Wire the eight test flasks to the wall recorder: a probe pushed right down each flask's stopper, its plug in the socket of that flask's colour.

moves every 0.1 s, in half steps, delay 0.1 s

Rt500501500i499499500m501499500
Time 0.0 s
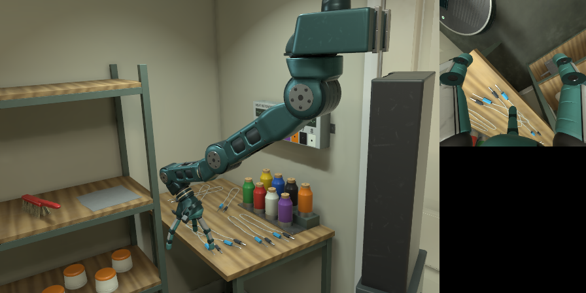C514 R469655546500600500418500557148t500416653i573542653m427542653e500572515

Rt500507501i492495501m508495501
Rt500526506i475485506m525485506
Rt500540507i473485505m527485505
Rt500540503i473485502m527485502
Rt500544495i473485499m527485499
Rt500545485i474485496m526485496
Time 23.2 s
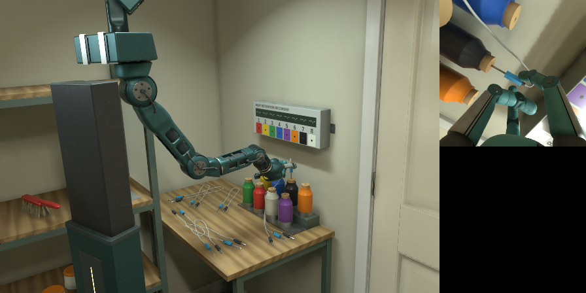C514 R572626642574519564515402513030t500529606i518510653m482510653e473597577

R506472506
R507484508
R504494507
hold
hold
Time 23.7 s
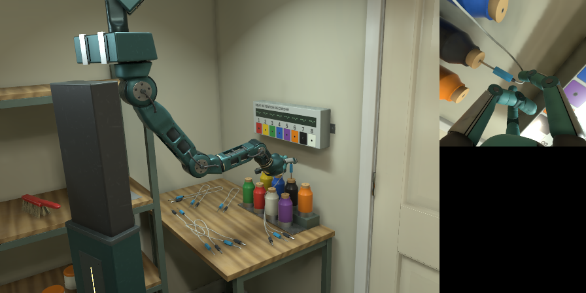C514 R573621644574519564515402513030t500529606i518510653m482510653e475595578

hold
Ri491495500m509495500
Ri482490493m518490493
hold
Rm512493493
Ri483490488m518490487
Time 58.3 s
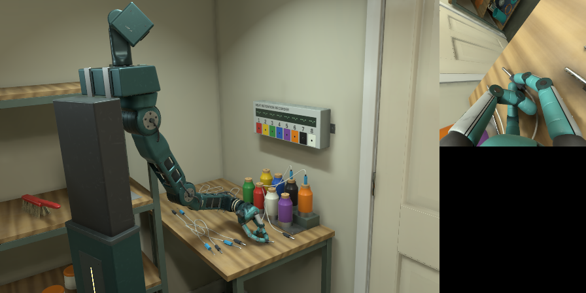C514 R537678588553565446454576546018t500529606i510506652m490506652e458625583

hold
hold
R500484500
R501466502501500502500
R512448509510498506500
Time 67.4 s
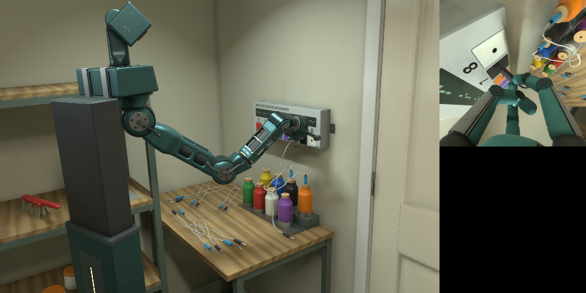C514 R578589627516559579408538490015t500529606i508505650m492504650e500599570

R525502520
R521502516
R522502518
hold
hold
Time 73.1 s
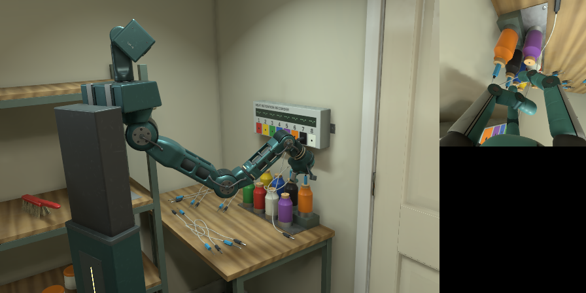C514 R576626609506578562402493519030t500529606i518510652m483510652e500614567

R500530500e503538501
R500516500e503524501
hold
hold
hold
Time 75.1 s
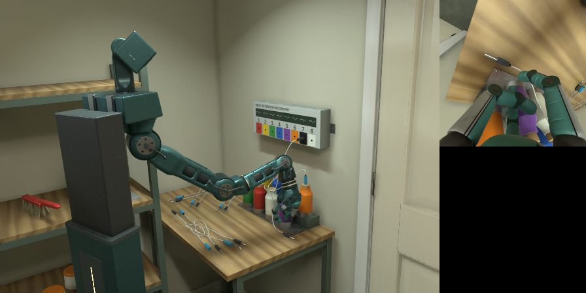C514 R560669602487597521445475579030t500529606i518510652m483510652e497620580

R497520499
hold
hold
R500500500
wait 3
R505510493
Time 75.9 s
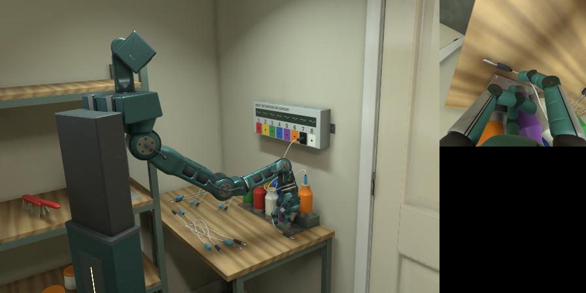C514 R559672602487597520445476580030t500529606i518510652m483510652e496620580

R509518488
R512522484498502501500
R512524484
R511526487
R507526492
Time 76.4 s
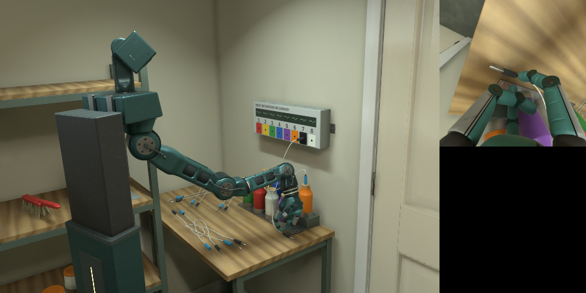C514 R562677598486597520446476581030t500529606i518510652m483510652e498618579

R501516495
R497506495
R491504492
R485506490
R484506488
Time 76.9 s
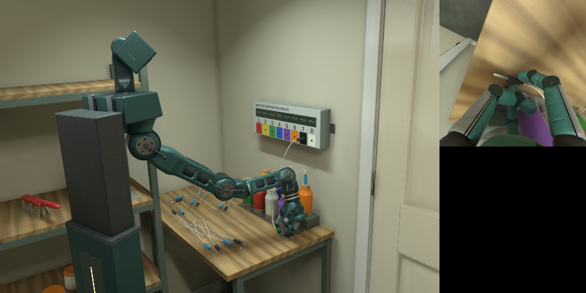C514 R561681596486597520446476581030t500529606i518510652m483510652e496621578

R485506490m500500501
R493504495
R501498502
R504490502m501499501
R501482502m501500500
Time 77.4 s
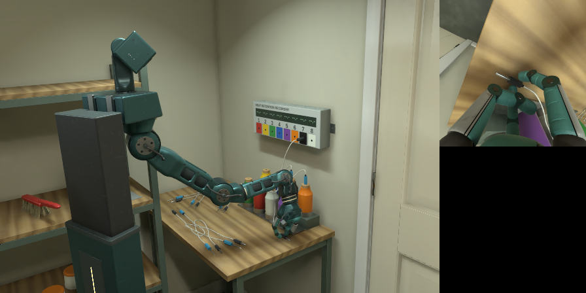C514 R559681595486597520446476581030t500529606i518510652m483510653e495623577

R501478502
R500480500m500500499
R500488500
hold
hold
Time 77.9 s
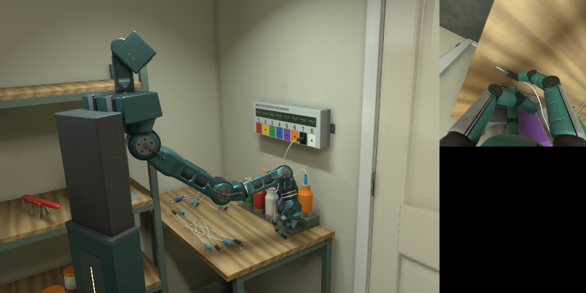C514 R559677595486597520446476581029t500529606i518510652m483510653e495623577

hold
R488480516
R477464529
R482472522
R493490508500500500500
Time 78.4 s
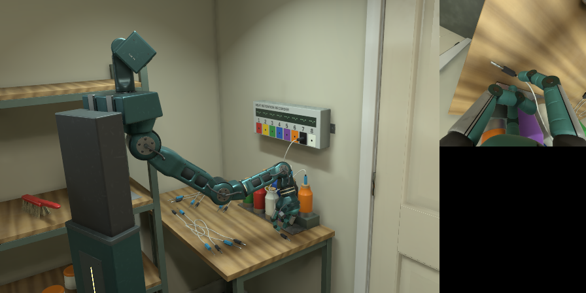C514 R557672599487597520446476581029t500529606i518510652m483510652e494624579

hold
hold
hold
hold
hold
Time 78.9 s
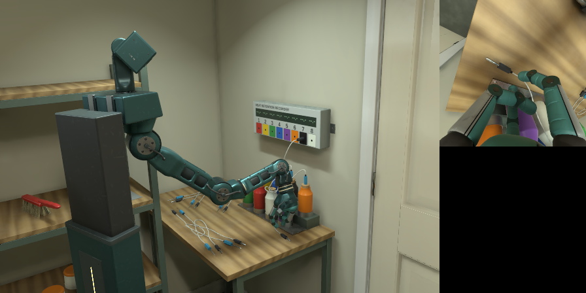C514 R556672599487597520446476581029t500529606i518510652m483510652e494624579

R503510494500508500500
R507520489500518500500
R511524487500522500500
R511522487500520500500
R509526488
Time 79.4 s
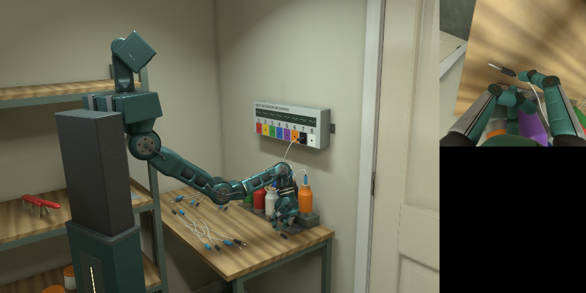C514 R558676597489597521456476587029t500529606i518510652m483510652e495623578

R506528490
R501524495
R501518497
hold
R500502500
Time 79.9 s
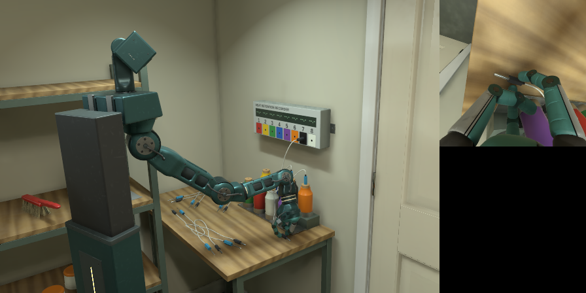C514 R559682595489597522459476588029t500529606i518510652m483510652e495623577

hold
hold
Ri483490494m517490493
hold
Ri485491494
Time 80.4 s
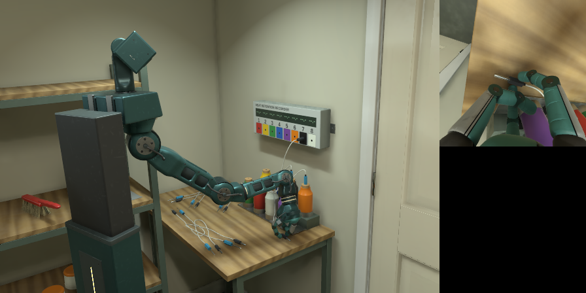C514 R559682595490597522458476588021t500529606i512507651m489506651e495623577

Ri482490491m518489490
Rm519489489
hold
hold
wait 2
R500484500500502500500
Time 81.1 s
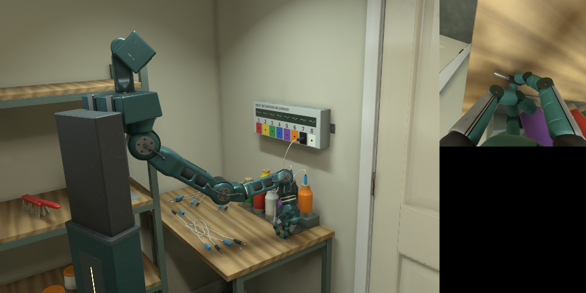C514 R559681595490597522458476588019t500529606i511506652m490506652e495623577

R498464501500500500500
R496452500500486500500
R488452502500472500500
R475466505501458502500
R462486506502448503500
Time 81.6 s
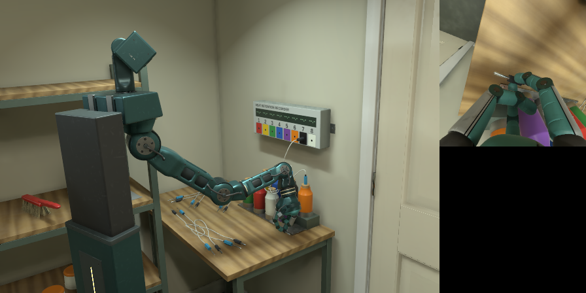C514 R557672596487597520447476581019t500529606i511506652m490506652e494625577

R455508505501442502500
R455524505500442500500
R466534505499454498500
R481538504501468497500
R491538501502484499500
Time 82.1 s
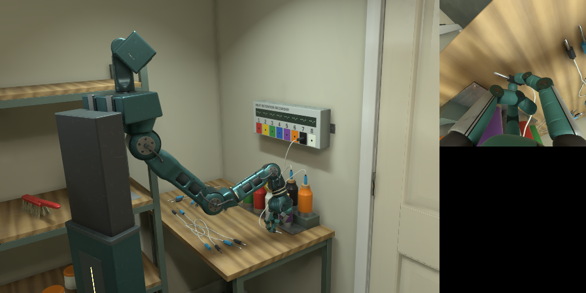C514 R547676597479597512416476548019t500529606i511506652m490506652e484634575

R496534500498496497500
R497520502488500479500
R493506504479500459500
R490504503475500448500
R491506505474500446500
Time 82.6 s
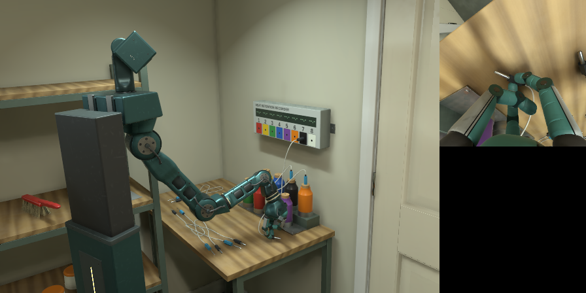C514 R546681597498600501411498546019t500529606i511506652m490506652e472641576

R491508505472500447500
R490510503472502447500
R490512503472502447500
R490514503472500447500
R492514502473500449500
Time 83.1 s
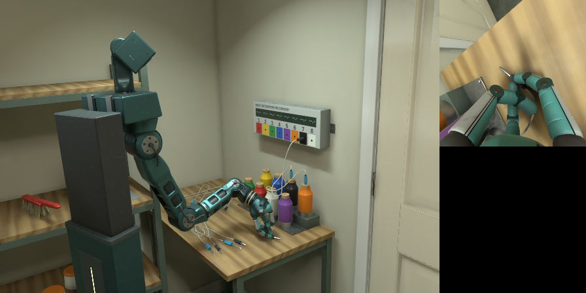C514 R545680598545586476424551540018t500529606i510506652m491505652e455648575

R492516502475500452500
R497514502484500468500
R500510500
R502496499
R502482499
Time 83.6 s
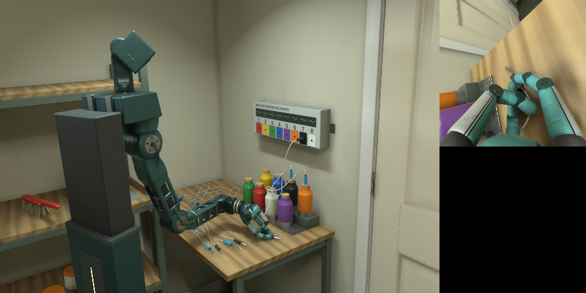C514 R544680598567565465442576530018t500529606i510506652m490506652e451649575

R502482499
hold
hold
hold
R500478500
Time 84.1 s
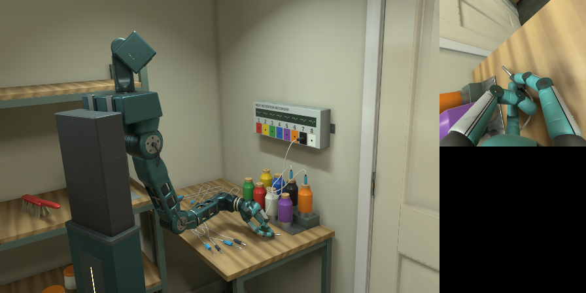C514 R544678598567566465442575530018t500529606i510506652m490506652e451650575

R500454500504500502500
R499436503514502513500
R496426505526500522500
R493410508534496524500
R491398508536490523500
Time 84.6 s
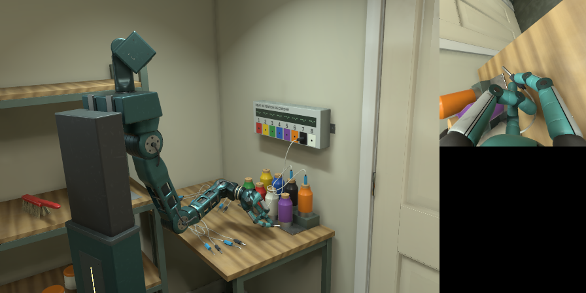C514 R543663599559577475434564540018t500529606i510506652m490506652e453649576

R489388509535484521500
R489386509535478517500
R489386509532474512500
R488386507530470508500
R490388506525466504500
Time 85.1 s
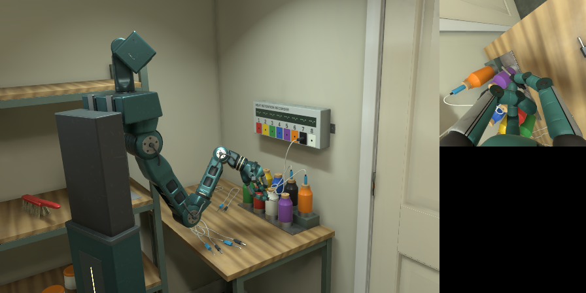C514 R540634602548587512418539542018t500529606i510506652m490506652e468642580

R492390507522462499500
R497392511516458496500
R502394515512456493500
R514400524508454491500
R527408535506452487500
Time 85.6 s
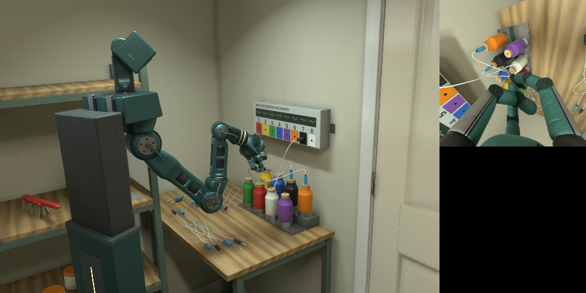C514 R539604606540582542408537515018t500529606i510506652m490506652e491627580

R544420549508454486500
R558432561511456487500
R570450573518462492500
R576468576523468496500
R574490568520478498500
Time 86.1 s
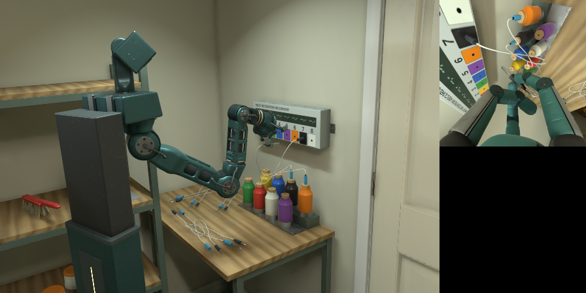C514 R553586622527573563413546484018t500529606i510506652m490506652e502614576

R567504556513490499500
R549514546
R533516537
R515512522
R505506509
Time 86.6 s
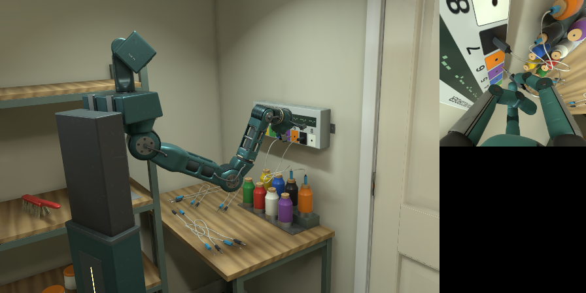C514 R566587634522568570414548481018t500529606i510506652m490506652e503611579

hold
hold
hold
hold
hold
hold
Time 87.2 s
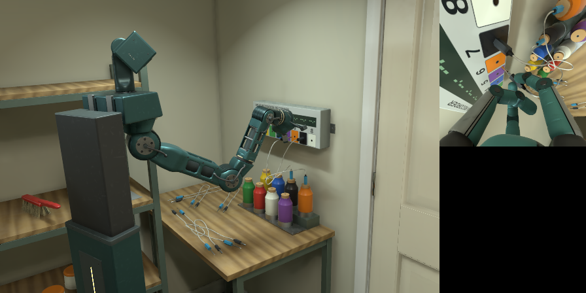C514 R567587634523568570414548481018t500529606i510506652m490506652e503611579

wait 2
R507498500
R514498501501502502500
R516498500
R514500501501502502500
R509500508
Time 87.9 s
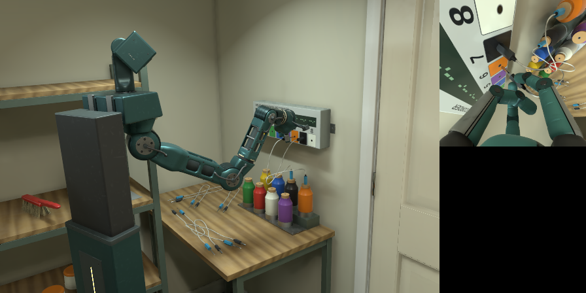C514 R570587635523568570414547483018t500529606i510506652m490506652e504609579

R504504516
R504504516
R509502511
R513500506
R512500505
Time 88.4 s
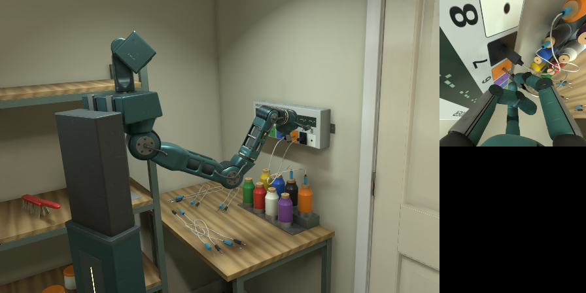C514 R572588638523568570414547483018t500529606i510506652m490506652e504608581

R512500505
R514498508
hold
hold
hold
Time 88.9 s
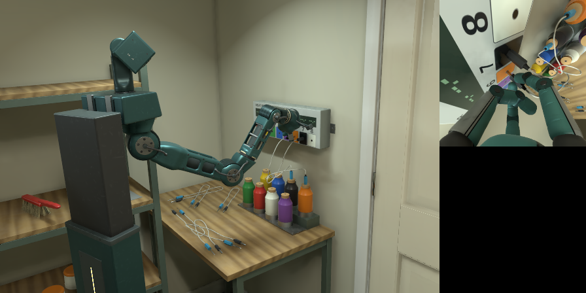C514 R574587639523568570414547483018t500529606i510506652m490506652e505607581

hold
hold
Ri501500498m500500498
Ri511506499m489506499
hold
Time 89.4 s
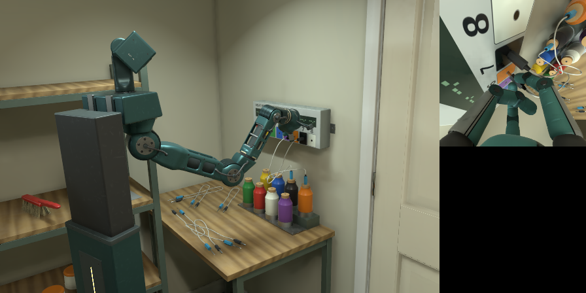C514 R574587639523567570414547483021t500529606i512507651m488507651e505607581

Ri512507499m488507499
R500500500i503502501m497502501
Ri499499502m502499502
Ri496498502
hold
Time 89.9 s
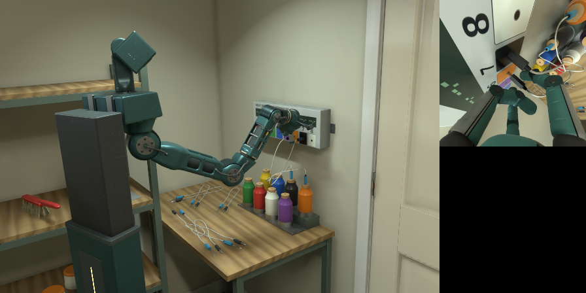C514 R574587639523568570414547483032t500529606i520511653m481511653e505607581

Rm502499500
hold
hold
R483502491
R469504483
R470506485
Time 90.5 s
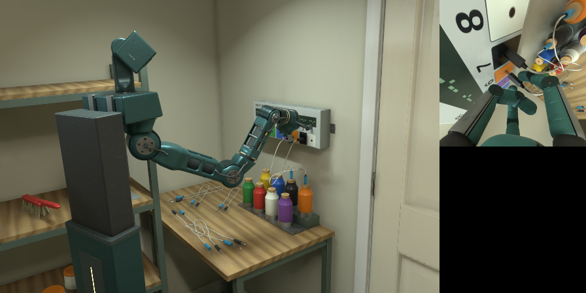C514 R571588637523567570414547483029t500529606i517510653m483510653e504609580

R480508493
R490506499
hold
hold
hold
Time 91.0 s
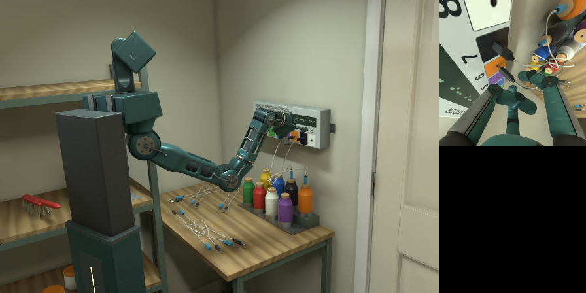C514 R568589637523568570414547483029t500529606i517510653m483510653e503611580

Ri492495500m508495500
R498498501i482490493m518490493
hold
hold
Ri483490488m517490488
Ri481489487m518489487
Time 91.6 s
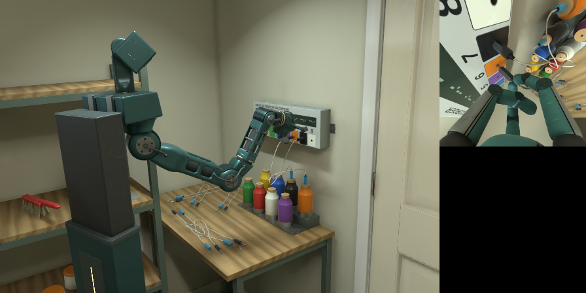C514 R568589637523568570414547483015t500529606i508505651m492505651e503611580

hold
hold
hold
R507500505
R515502510
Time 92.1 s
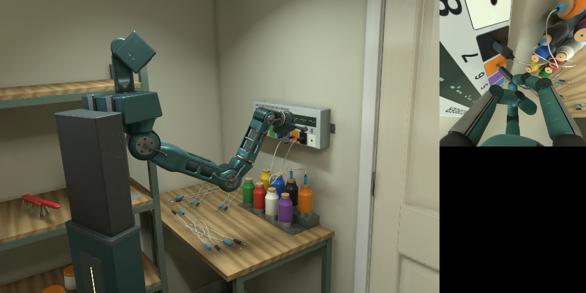C514 R568589637523568570414547483014t500529606i508504650m493504650e503611580

R519502512
R524502514
R529504518
R530506520
R528506521
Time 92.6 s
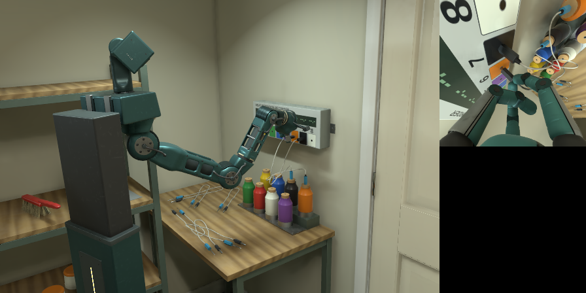C514 R572589638522568570413547482015t500529606i508505651m492504650e504608581

R524504518
R523504517
hold
hold
R508504507
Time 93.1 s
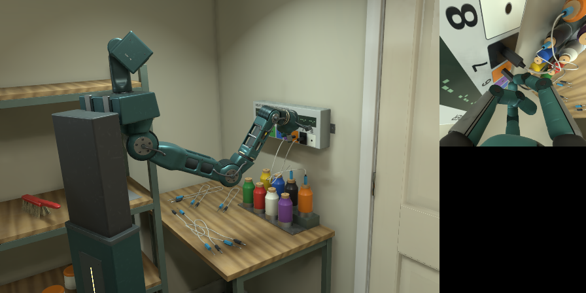C514 R572588639522568570413546482015t500529606i508505651m492504650e505607581

R496504500
R496506500
R496504500
hold
hold
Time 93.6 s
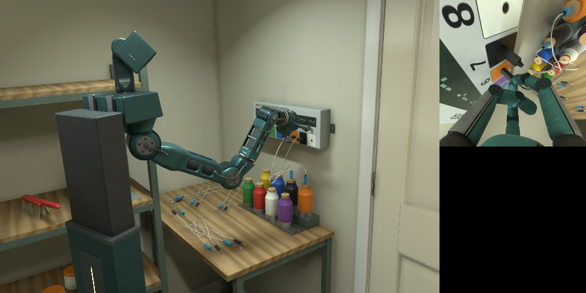C514 R572589638523567570414547483014t500529606i507504650m493504650e504609581

Ri499499497m501500497
Ri511506499m489506499
hold
Ri511506498m489506498
Ri507504501m493504501
Ri502501503m498501503
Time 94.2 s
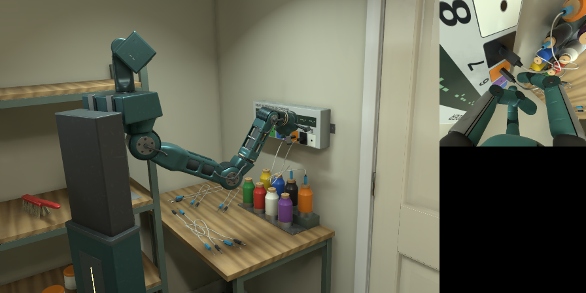C514 R571589639523568570414547483030t500529606i518510648m482510648e503610581

Ri499499504m501499504
hold
hold
hold
hold
R499488489
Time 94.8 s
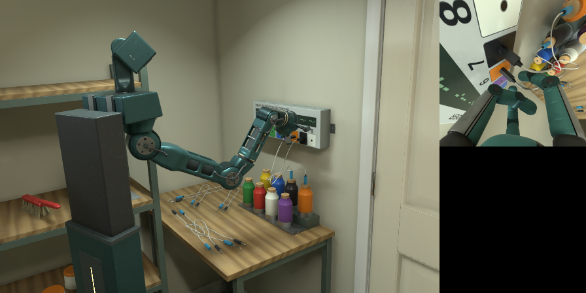C514 R571589639523568570414547483030t500529606i518510652m482510652e503609581

R494476478
R490468467
R483466459
R460472454
R440482456
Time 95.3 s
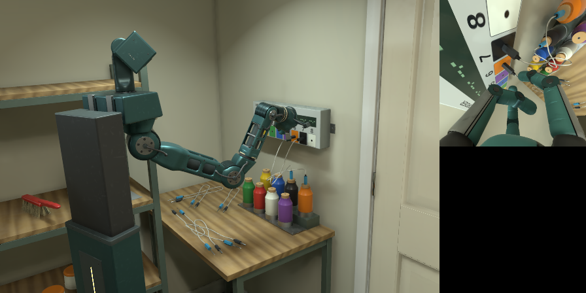C514 R568582631523567570414547483030t500529606i517510652m482510652e506608577

R455494473
hold
R498502501
R501500502
hold
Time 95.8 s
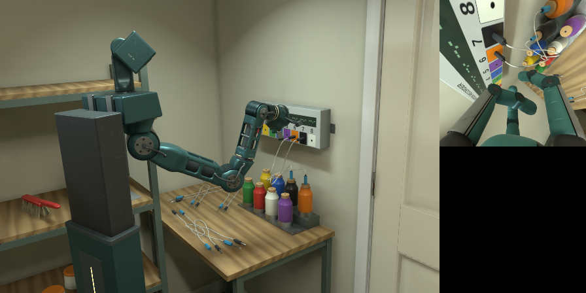C514 R561581626523568570414547483030t500529606i517510652m482510652e505610575

R500492500e500492500
R500478500e500480500
R500464500e500464500
R500454500e502454499
R500446500e503450501
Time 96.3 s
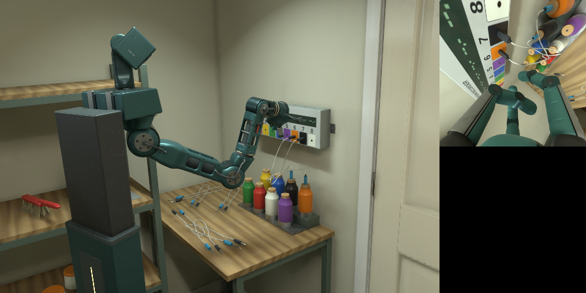C514 R561575626523568570414547483030t500529606i517510652m482510652e505603575

R500448500e503452501
R500456500e500456500
R498458501e500458500
R498460501e500460500
R500462500e499462498
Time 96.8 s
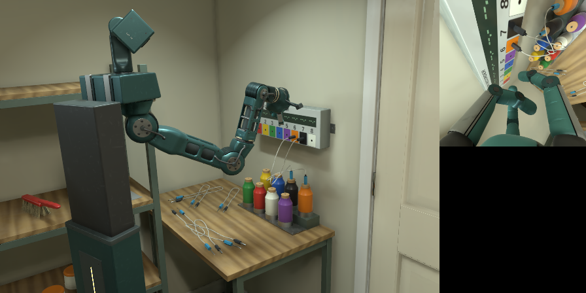C514 R561562626523568570414547483030t500529606i517510652m482510652e506590575

R500460500e499460498
R500458500e500458500
R500462500e499462498
R500472500e495470499
hold
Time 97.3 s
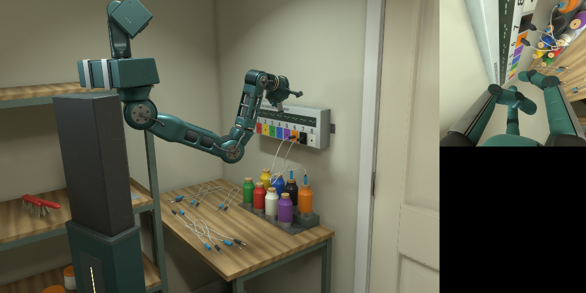C514 R561552626523568570414547483030t500529606i517510652m482510652e505580575

hold
R500500500
R500496500
hold
R498500501
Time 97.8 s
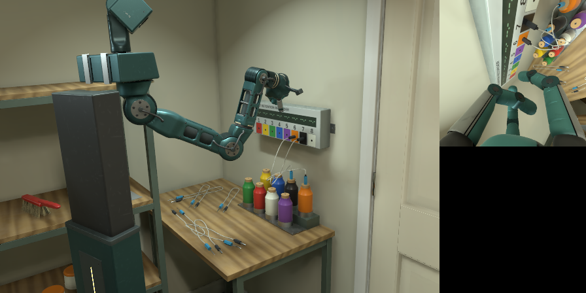C514 R561551626523568570414547483030t500529606i517510652m482510652e505580575

R494514510502504508500
R490530519503508517500
R484550532504512528500
R478564542504516535500
R472576548505520541500
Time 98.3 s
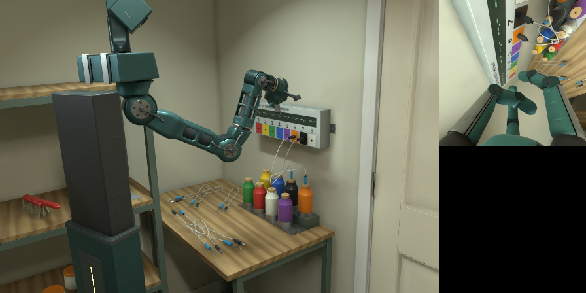C514 R558559631517569571406534490030t500529606i517510652m482510652e501584580

R467584551504524544500
R465586552504526544500
R463586551503528542500
R463586551502530540500
R460586551502530540500
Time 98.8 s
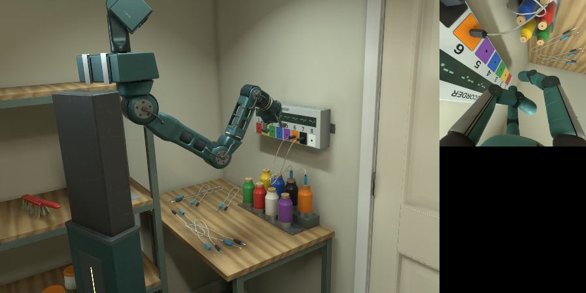C514 R549582645507570571401495514030t500529606i517510652m482510652e491593588

R459586549501530538500
R459586549500530537500
R456586548500530537500
R453586547499532535500
R453584547498532533500
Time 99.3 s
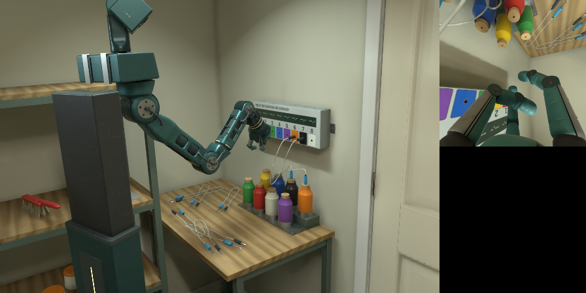C514 R538605658502570571417462540030t500529606i517510652m482510652e480599593

R451584547498532533500
R450584545497532532500
R449584543498534529500
R448584541498534529500
R446584538497534527500
